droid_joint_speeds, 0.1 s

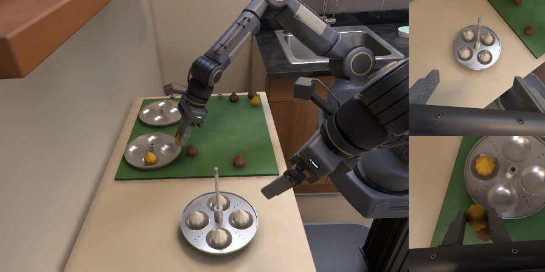R joints -7 52 22 80 -57 42 35, 617 -7 94, 41 14 -90, 34 -94 0, 32. L joints 20 -8 -12 102 17 66 -82, 382 370 283, 44 -37 -82, -64 -77 0, 110. Torso joints 534. Base. Camera 496 783 659, 5 -81 -58, -100 -2 -6

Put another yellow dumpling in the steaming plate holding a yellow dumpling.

[0.11, 0.16, -0.08, -0.44, 0.08, 0.07, -0.09, 0.72, 0.00, 0.00, 0.00, 0.00, 0.00, 0.00, 0.00, 0.00, 0.000, 0.000, 0.000, 0.00]
